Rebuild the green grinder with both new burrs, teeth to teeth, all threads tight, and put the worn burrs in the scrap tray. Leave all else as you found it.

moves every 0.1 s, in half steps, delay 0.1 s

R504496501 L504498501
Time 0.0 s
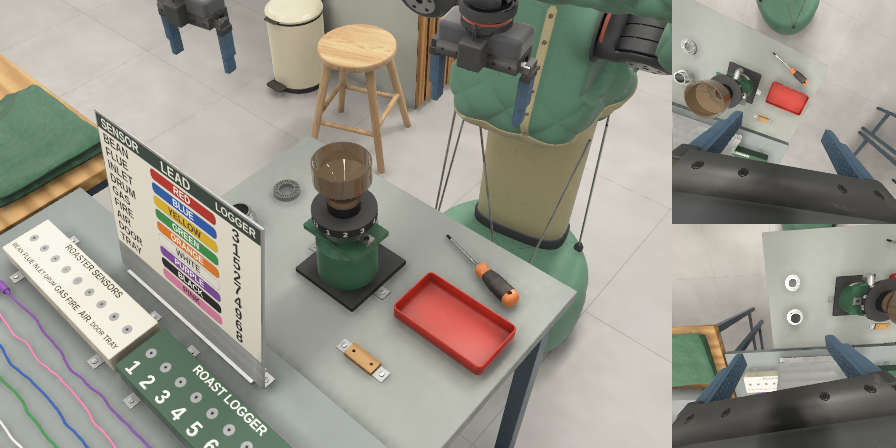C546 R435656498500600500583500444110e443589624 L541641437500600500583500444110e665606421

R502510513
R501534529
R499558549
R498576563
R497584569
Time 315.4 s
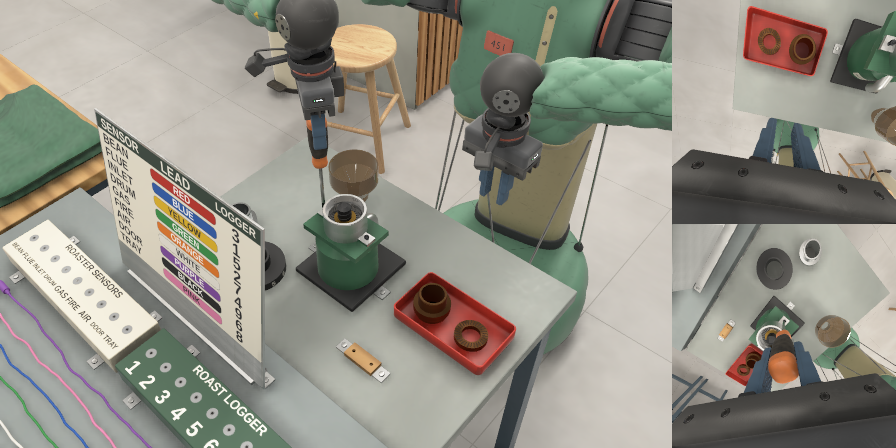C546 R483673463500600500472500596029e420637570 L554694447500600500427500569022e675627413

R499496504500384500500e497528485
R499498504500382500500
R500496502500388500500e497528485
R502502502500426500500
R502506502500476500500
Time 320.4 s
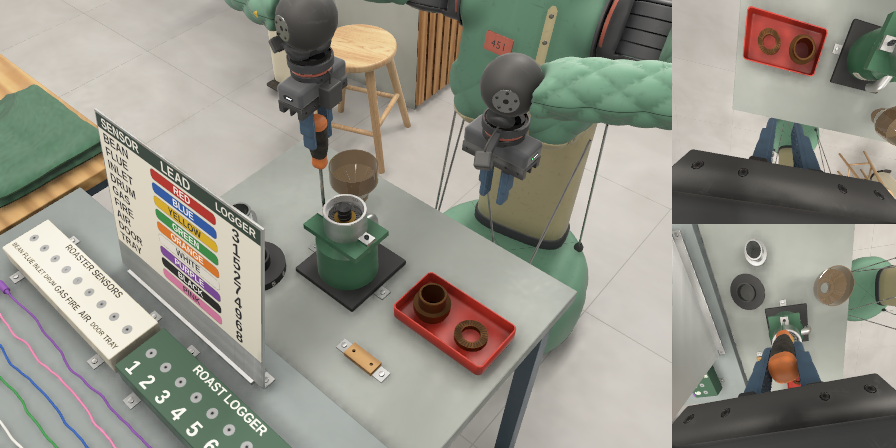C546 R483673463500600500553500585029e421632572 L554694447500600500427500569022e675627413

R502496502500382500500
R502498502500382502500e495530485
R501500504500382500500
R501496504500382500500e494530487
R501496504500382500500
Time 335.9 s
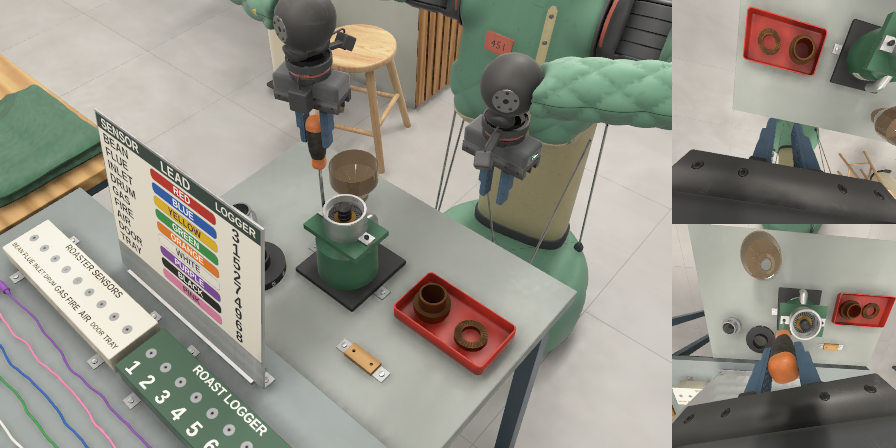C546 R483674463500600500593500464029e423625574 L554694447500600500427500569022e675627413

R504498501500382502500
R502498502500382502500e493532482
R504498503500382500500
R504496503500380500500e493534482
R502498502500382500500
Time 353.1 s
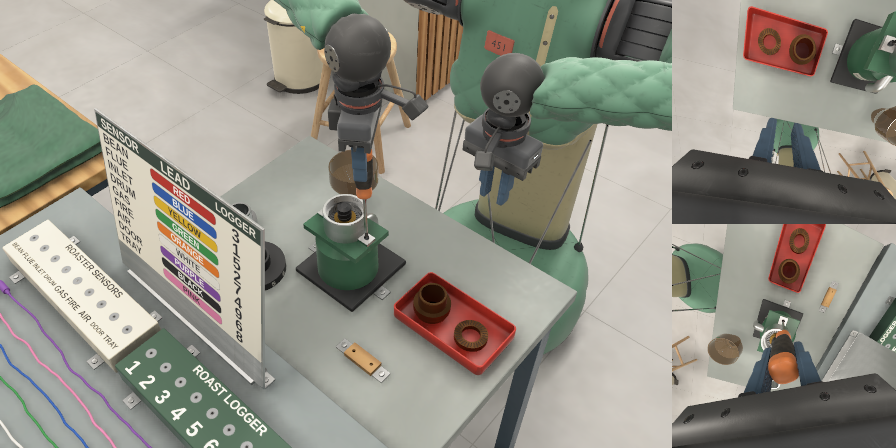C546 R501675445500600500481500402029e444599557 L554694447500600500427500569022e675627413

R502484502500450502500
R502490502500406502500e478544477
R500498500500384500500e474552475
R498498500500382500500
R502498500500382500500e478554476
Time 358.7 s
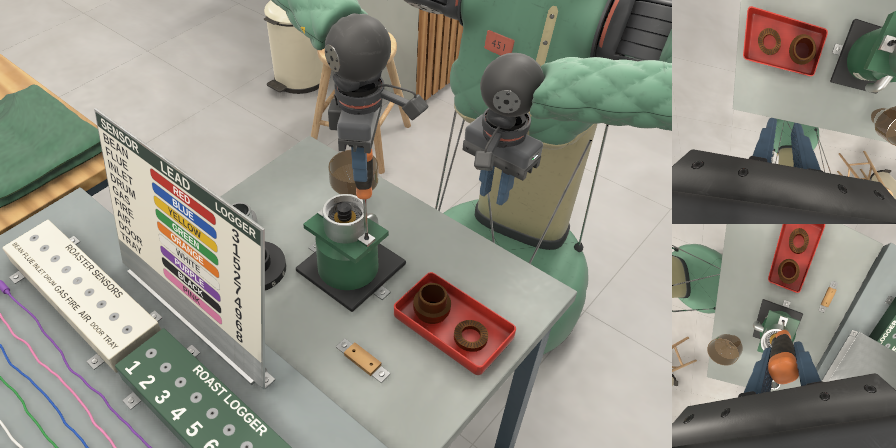C546 R501676445500600500481500402029e442601557 L554694447500600500427500569022e675627413

R502490500500408502500e480544478
R500496500500384500500e474554475
R500498500500380500500
R500496500500384500500e480552476
R502498502500382500500
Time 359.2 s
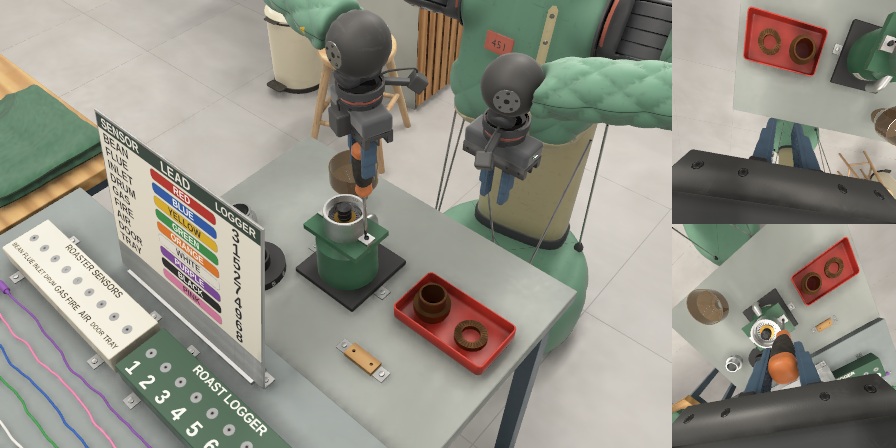C546 R501674445500600499553500415029e437609554 L554694447500600500427500569022e675627413

R504496503500382500500e484548479
R504498503500382500500
R504496503500382500500e488544477
R502498502500384500500
R501496504500384502500e490544480
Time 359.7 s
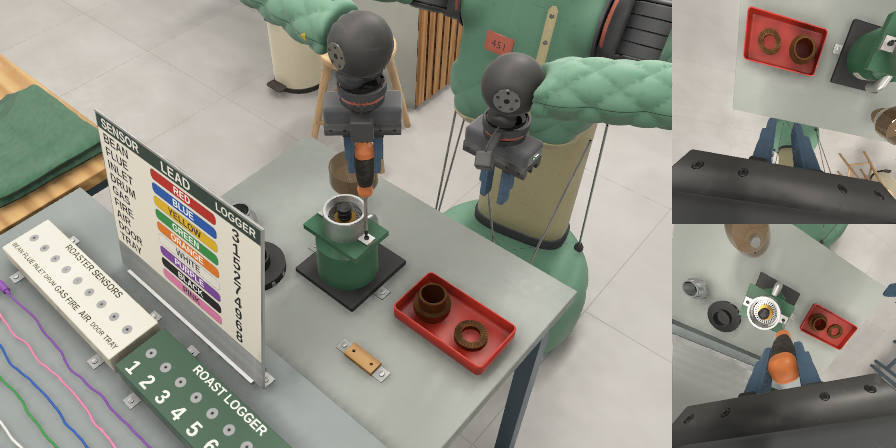C546 R502674445500600500600500505029e433621551 L554694447500600500427500569022e675627413

R503498505500380502500e492542480
R503496505500380500500
R503498505500384500500e491542482
R501498506500382500500
R499498506500382500500e493538484
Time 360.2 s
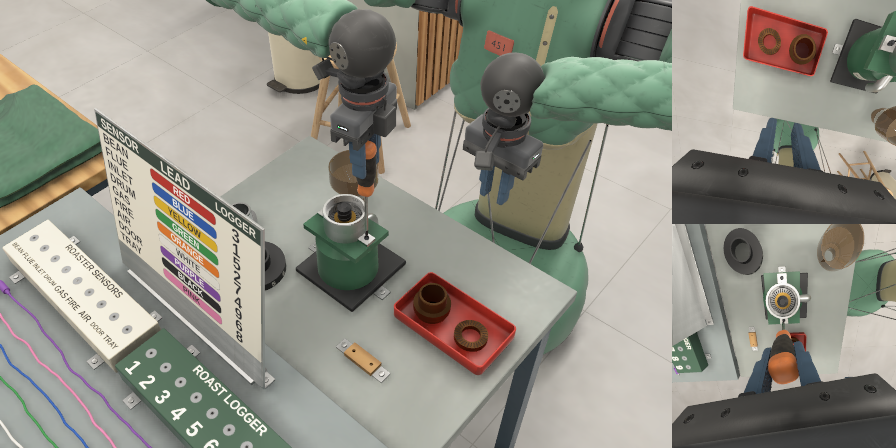C546 R502674445500600500546500589029e430630548 L554694447500600500427500569022e675627413

R499498506500384500500
R499496506500384500500e494536487
R499498506500384500500
R499496506498380500500e496534487
R499498506500384500500
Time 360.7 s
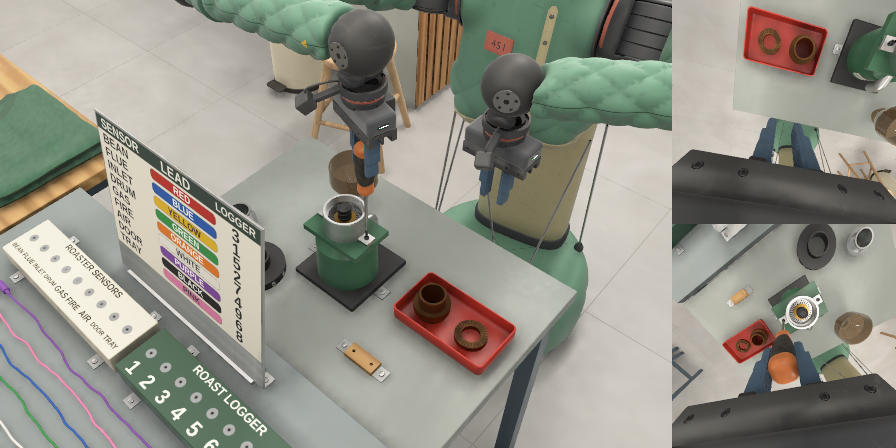C546 R502674446500600500444500583029e428639546 L554694447500600500427500569022e675627413

R497496504500382502500e496534487
R498498502500388500500
R497502504500426500500
R499508504500474500500
R501506504498536500500e502496498
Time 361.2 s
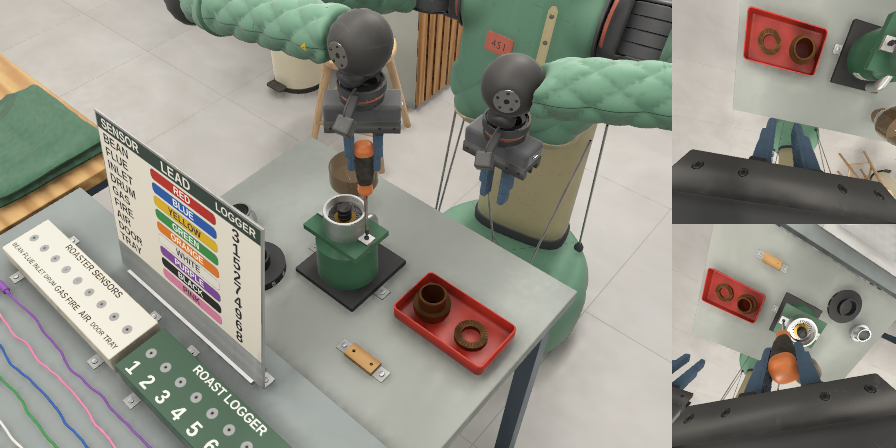C546 R501674446500600500400500504029e427646544 L554694447500600500427500569022e675627413

R504502503498586500500
R502500502500610500500e504480503
R502502500500618498500
R502502500500618498500e506480501
R502502498500618500500
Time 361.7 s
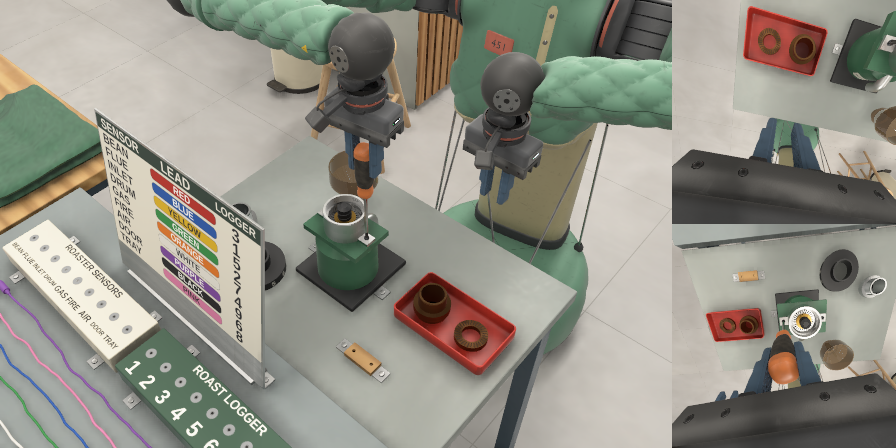C546 R502676446500600500426500567029e427641546 L554694447500600500427500569022e675627413

R502502498500618500500e506476503
R500502498498620500500
R500502500498618500500e508476501
R500502500498618500500
R500502500500616500500e510472502
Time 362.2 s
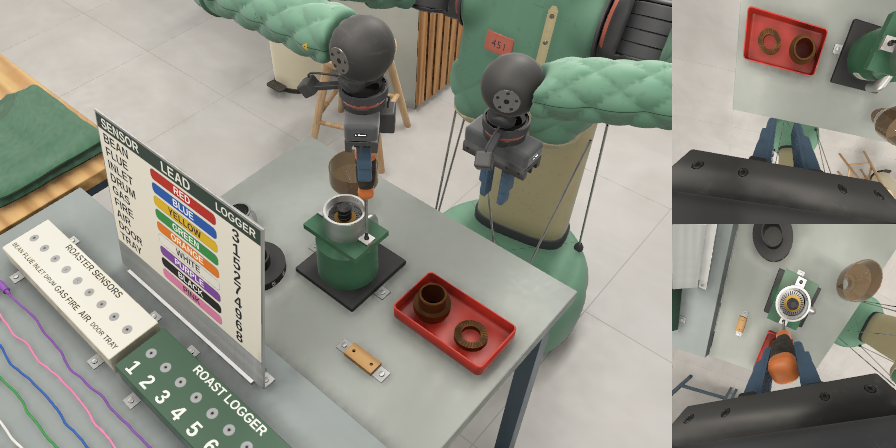C546 R502676445500600500523500597029e429633547 L554694447500600500427500569022e675627413

R498502500500618500500
R498502500500620500500e510472502
R498502502500618500500
R498502502500618502500e511470504
R498502502500618500500
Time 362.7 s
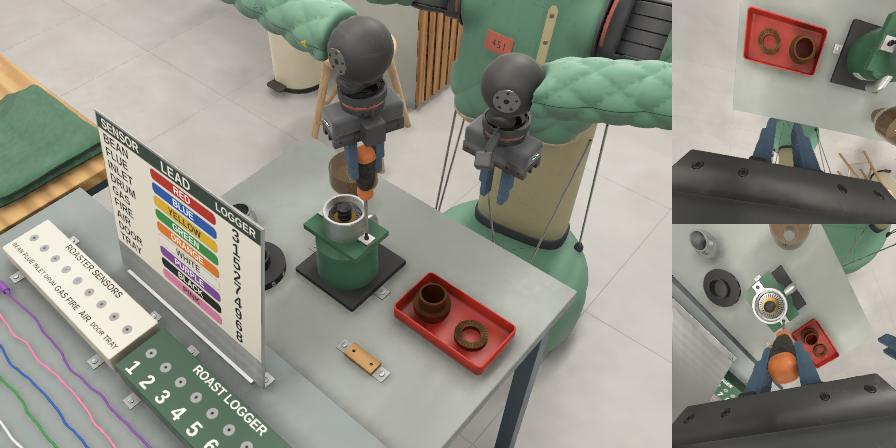C546 R502676445500600500596500529029e432625550 L554694447500600500427500569022e675627413

R498502502500618500500e516466503
R497502504500616500500
R497502504500618500500e518464503
R497502506500618500500
R499502506500618500500e520464502
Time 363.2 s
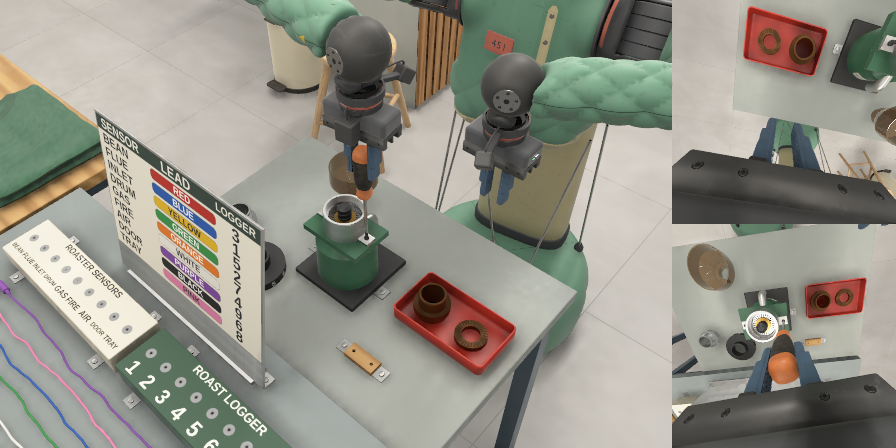C546 R501676445500600500572500431029e435615553 L554694447500600500427500569022e675627413

R499502506500620500500
R499502506500616500500e526460501
R499502504500580500500
R501502504500536502500
hold
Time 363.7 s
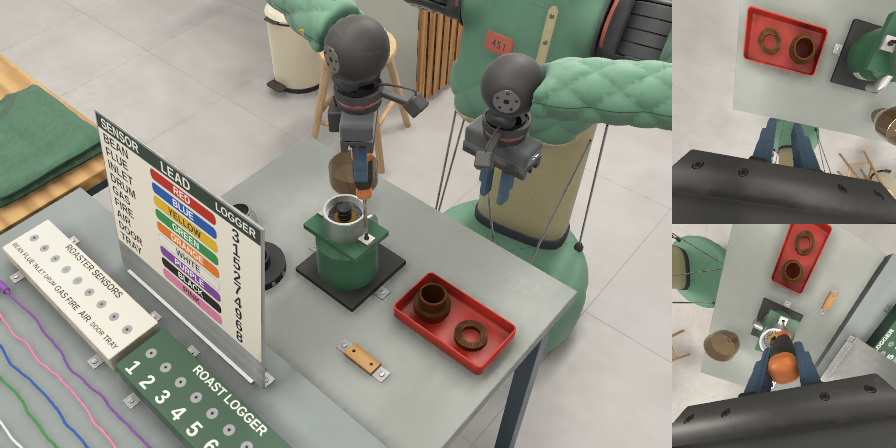C546 R501676445501600500484500401029e441604556 L554694447500600500427500569022e675627413

hold
R497494504
R499486504500490500500
R500484502500452500500
R502490500500410502500e482540478
